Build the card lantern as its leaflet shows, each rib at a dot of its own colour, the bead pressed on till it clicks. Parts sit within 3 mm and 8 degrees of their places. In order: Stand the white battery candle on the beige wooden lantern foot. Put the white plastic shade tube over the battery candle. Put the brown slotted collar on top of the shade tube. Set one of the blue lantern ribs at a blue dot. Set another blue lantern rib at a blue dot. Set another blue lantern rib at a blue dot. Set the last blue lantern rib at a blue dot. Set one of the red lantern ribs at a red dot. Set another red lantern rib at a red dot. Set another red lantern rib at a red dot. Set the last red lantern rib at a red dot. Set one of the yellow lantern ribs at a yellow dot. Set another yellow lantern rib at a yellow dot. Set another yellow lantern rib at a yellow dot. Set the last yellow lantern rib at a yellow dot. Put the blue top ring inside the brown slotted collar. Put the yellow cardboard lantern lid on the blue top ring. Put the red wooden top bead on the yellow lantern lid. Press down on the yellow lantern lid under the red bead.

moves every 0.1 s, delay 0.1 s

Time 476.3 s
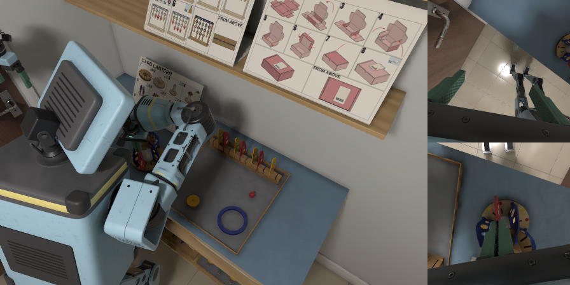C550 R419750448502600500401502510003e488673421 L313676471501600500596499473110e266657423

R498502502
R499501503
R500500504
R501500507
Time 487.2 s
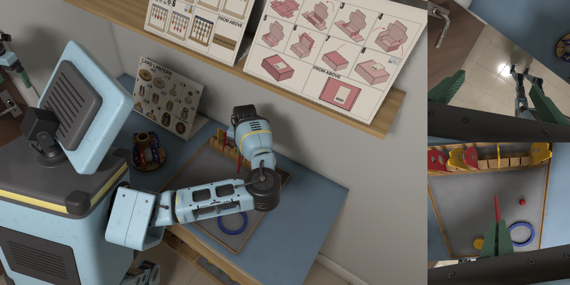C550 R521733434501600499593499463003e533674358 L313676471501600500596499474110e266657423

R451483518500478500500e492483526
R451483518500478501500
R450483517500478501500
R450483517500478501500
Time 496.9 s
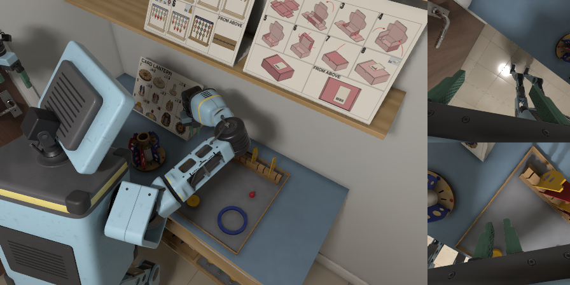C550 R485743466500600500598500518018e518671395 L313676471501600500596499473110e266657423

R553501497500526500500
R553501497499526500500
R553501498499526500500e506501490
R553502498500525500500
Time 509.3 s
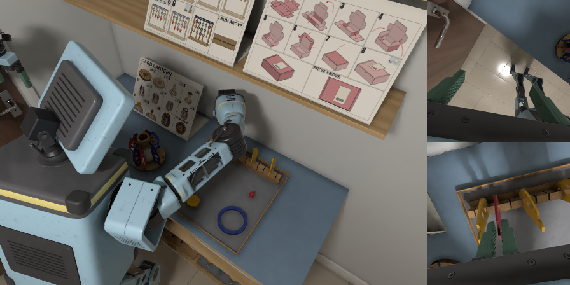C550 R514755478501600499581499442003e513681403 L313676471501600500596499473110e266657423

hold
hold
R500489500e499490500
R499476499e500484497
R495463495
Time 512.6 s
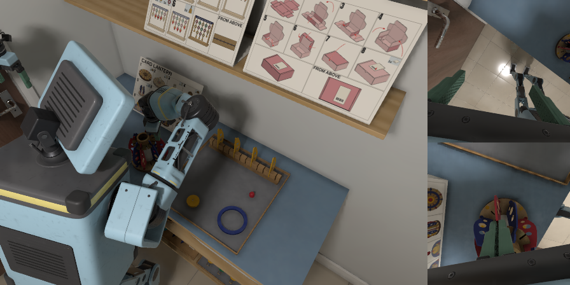C550 R437750466501600500490500401003e488663418 L313676471501600500596499473110e266657423

R497500500
hold
hold
R496500501
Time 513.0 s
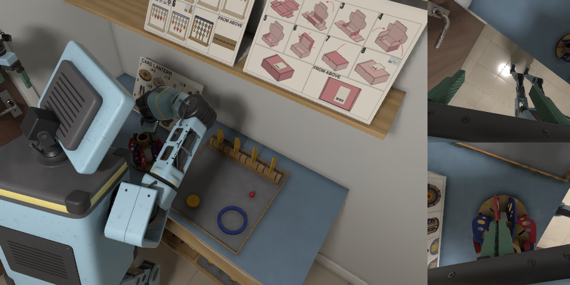C550 R436750466501600500490500401003e488663418 L313676471501600500596499473110e266657423

R491501502
R492501502
R497502501
R500505500
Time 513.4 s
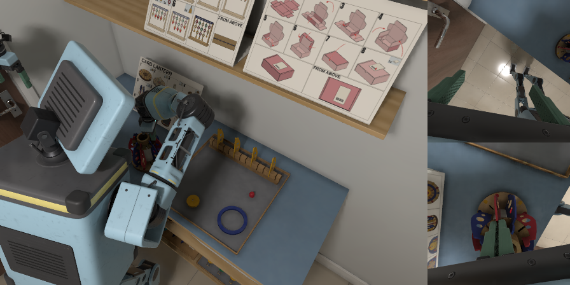C550 R433751466501600500490500401003e485664419 L313676471501600500596499473110e266657423

R500509500
R500509500
R500508500
R500505500
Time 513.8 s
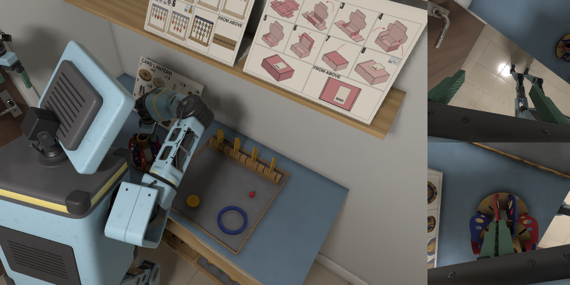C550 R433754466501600500490500401003e485666420 L313676471501600500596499473110e266657423

hold
hold
R500502500500500500510
hold
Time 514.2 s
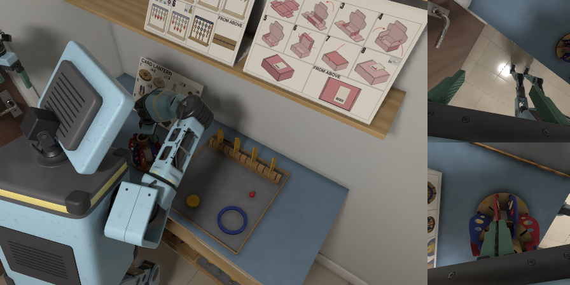C550 R433754466501600500490500401009e485666420 L313676471501600500596499473110e266657423

hold
hold
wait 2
R500490500
R502478500500500500505
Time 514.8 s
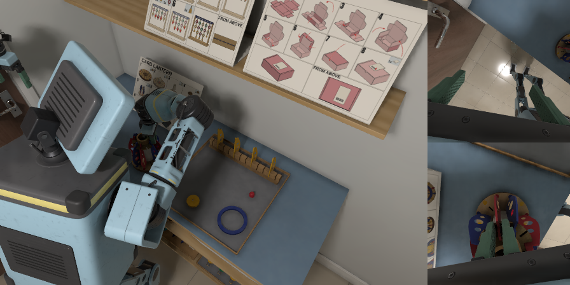C550 R433754466501600500490500401013e485665420 L313676471501600500596499473110e266657423

R511470498500497500500
R523470495500495500500
R537481492500492500500
R547494491500489500500
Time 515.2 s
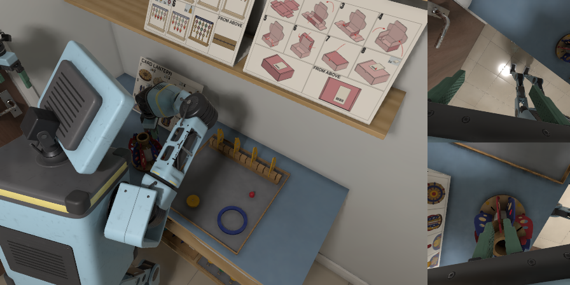C550 R440742465501600500495500400018e494660413 L313676471501600500596499473110e266657423

R552500490500488500500
R553501490500488500500
R552501489500488499500
R552501489500488499500e528504472
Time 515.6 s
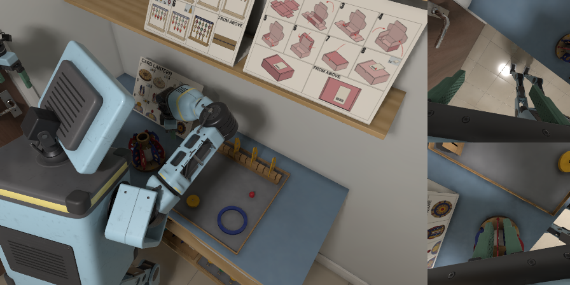C550 R462742461501600500513500401018e509662402 L313676471501600500596499473110e266657423

R552500490500489500500e526505471
R552501490500489500500e524506471
R552500490500488500500
R552501489500488500500
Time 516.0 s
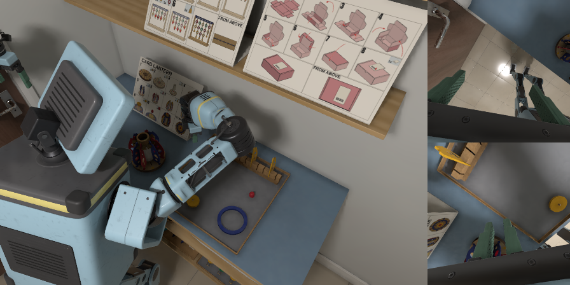C550 R485742456501600500531500405018e520665389 L313676471501600500596499473110e266657423

R552501489500488499500
R552501490500488499500e516515475
R553501490500489500500e515517475
R553501489500489500500e511511479
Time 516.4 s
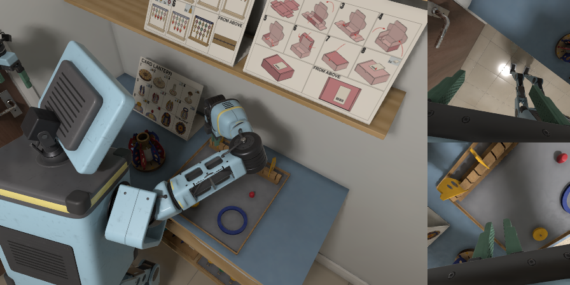C550 R508742452500600500547500412018e528671377 L313676471501600500596499473110e266657423

R552500489500488499500e508508482
R551500489500488499500e506506486
R551501489500488500500
R552500490500488500500
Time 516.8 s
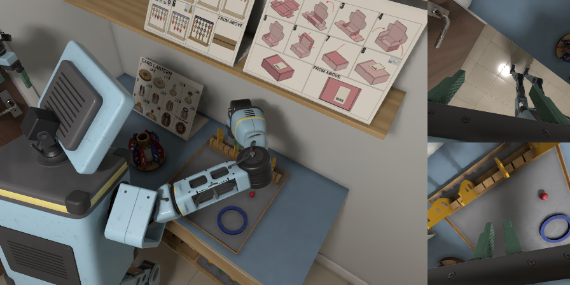C550 R530743447500600500562500422018e531674371 L313676471501600500596499473110e266657423

R552501490500488499500
R552501490501488499500
R551501490501488500500
R547503490500489500500
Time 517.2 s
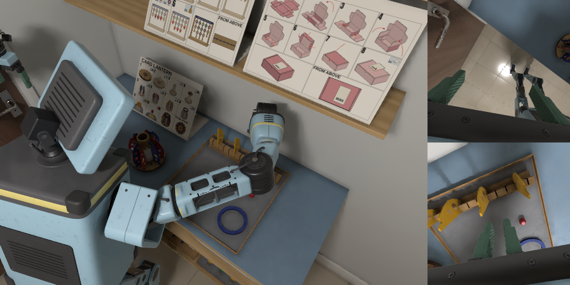C550 R553743443500600500575501434018e531678370 L313676471501600500596499473110e266657423

R533508493499492498500
R518513496
R507510499500498498500
R501503500500499499500
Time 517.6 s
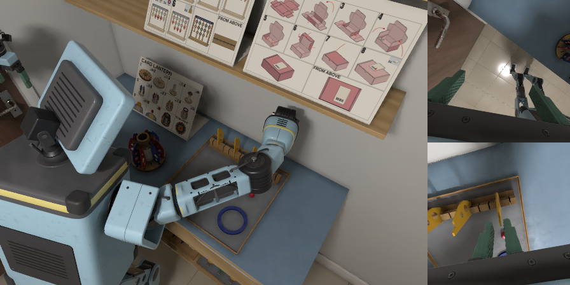C550 R566747441501600499581499441018e531680372 L313676471501600500596499473110e266657423

hold
hold
R499508501
R498516501
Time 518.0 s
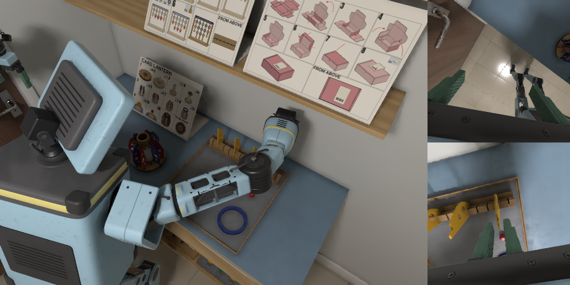C550 R566747441501600500581499442018e531681372 L313676471501600500596499473110e266657423

R498519500
R499517500
R500510500
hold
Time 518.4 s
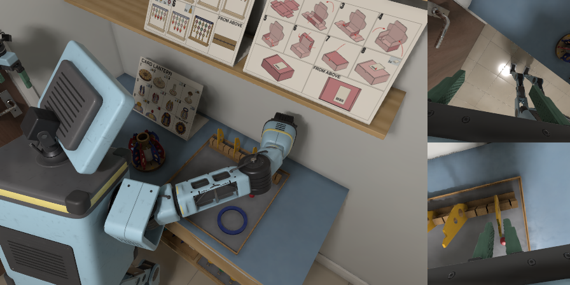C550 R565755441501600499581499442018e531683373 L313676471501600500596499473110e266657423

R500500500
R500500500500500500482
hold
hold
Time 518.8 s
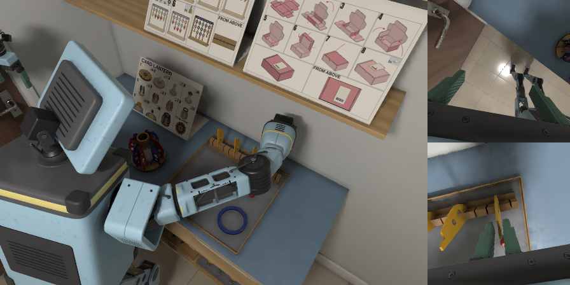C550 R565755441501600499581499442003e531683373 L313676471501600500596499473110e266657423

hold
hold
hold
R500489500
R499477500e500487498
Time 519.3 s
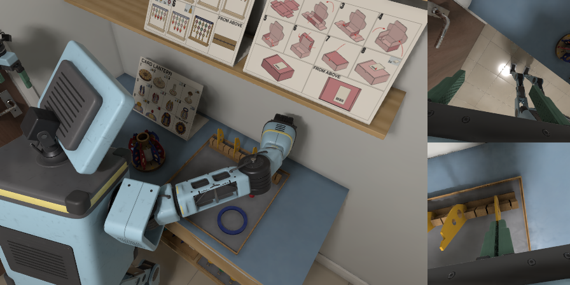C550 R565753441501600499581499442003e531683373 L313676471501600500596499473110e266657423

R497464497
R492459491
R483471477
R475490465499499501500
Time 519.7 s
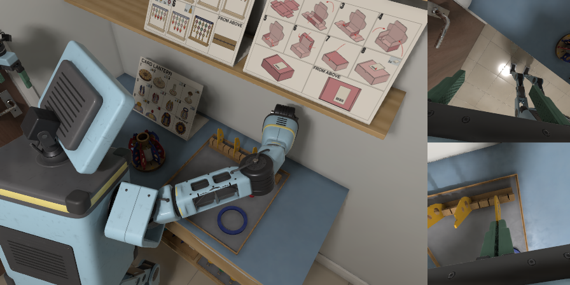C550 R561738436502600500581498442003e533676364 L313676471501600500596499473110e266657423

R470499465499495501500
R468500473499490501500
R469501485499481500500
R469502496500473500500
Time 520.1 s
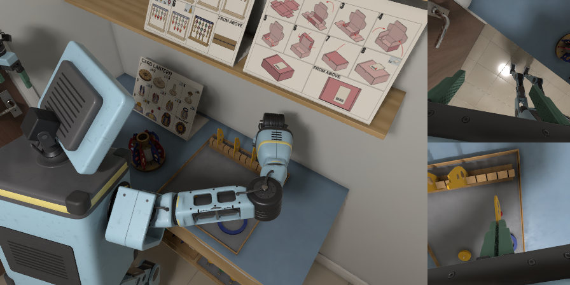C550 R548738424502600499590498456003e535680348 L313676471501600500596499473110e266657423

R470502502500470501500
R471502503499470501500
R471501503500470500500e501496503
R470501503500470500500
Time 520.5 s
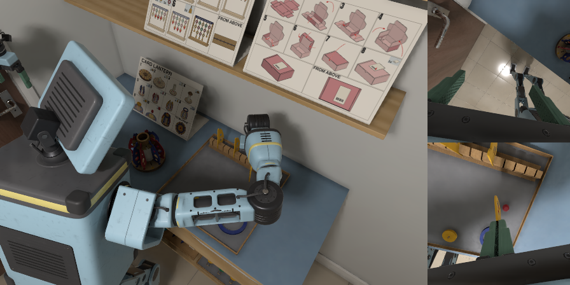C550 R535739425501600499600499500003e535680348 L313676471501600500596499473110e266657423

R470500504500470501500
R470501504500469501500
R470501503500470500500
R471501503500470500500
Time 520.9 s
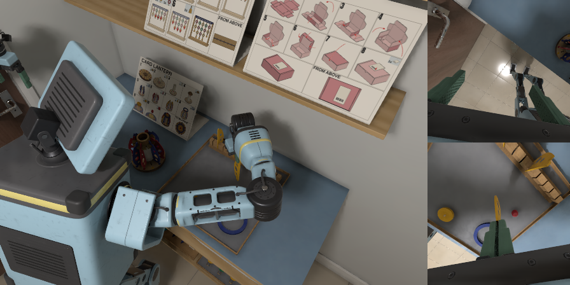C550 R522739427501600499589499545003e535679350 L313676471501600500596499473110e266657423

R471501504500470500500
R470501503500470500500e499493511
R470501503500470501500e498492512
R471501503500470501500e498493513
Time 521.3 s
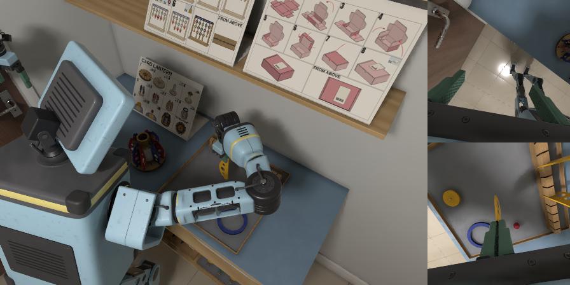C550 R509740428501600500560500580003e534677355 L313676471501600500596499473110e266657423

R471501503500470500500
R471501504500470500500
R470501503500470500500
R470501503500470500500
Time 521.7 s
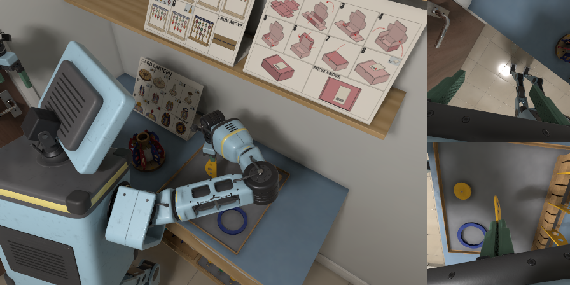C550 R496740429501600500518500598003e533674362 L313676471501600500596499473110e266657423

R470501503500470500500
R470501504500470501500e494493520
R471501504500470501500e493492520
R471501503500470500500e492492521
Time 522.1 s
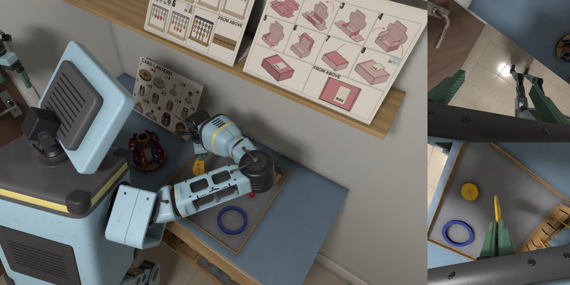C550 R483741430500600500472500596003e530672370 L313676471501600500596499473110e266657423

R470501503500470500500
R470501503500470500500
R470501503500470500500
R471500503500470500500
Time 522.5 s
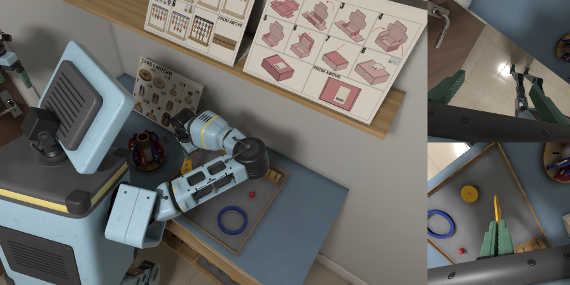C550 R470741431501600500432501574003e526670381 L313676471501600500596499473110e266657423

R471500503500470500500
R470501503501470500500e486494523
R470501504501470501500
R470501504500470501500
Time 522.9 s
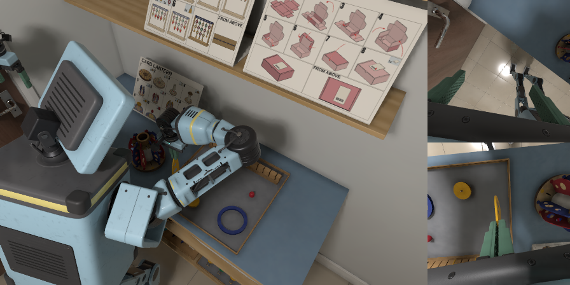C550 R457741433500600500407500536003e520668391 L313676471501600500596499473110e266657423

R471501503500470500500
R471501503500470500500
R471501504500470500500e482498522
R472502505501471500500e479498522
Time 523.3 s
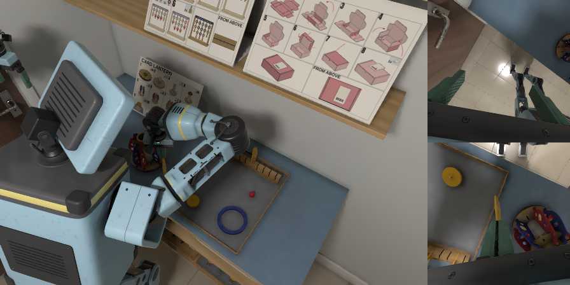C550 R444742434500600500400500491003e512668401 L313676471501600500596499473110e266657423

R473504508501474500500e478500522
R475506513500478500500
R478510523500486500500
R481514530500495500500
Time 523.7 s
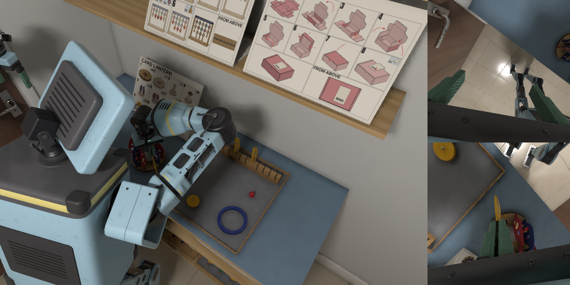C550 R434745440500600500409500459003e502669411 L313676471501600500596499473110e266657423

R485515529
R490511522500501499500
R495506512
R499502504500500500500
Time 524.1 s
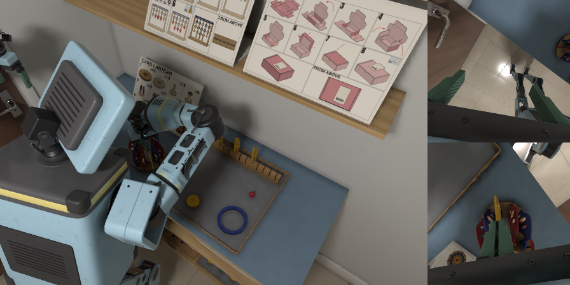C550 R429750450502600499409501459003e495673417 L313676471501600500596499473110e266657423

hold
hold
R499501501
R499502502
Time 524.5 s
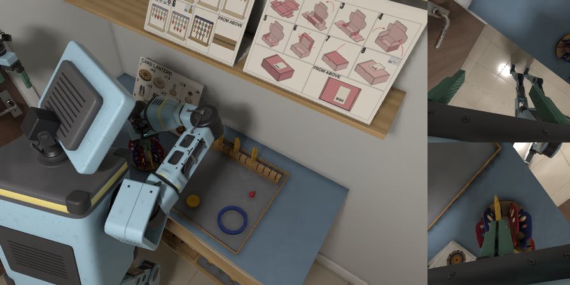C550 R429750450501600499409501459003e495674417 L313676471501600500596499473110e266657423

R498501503
R498500504
R497500507
R496500509
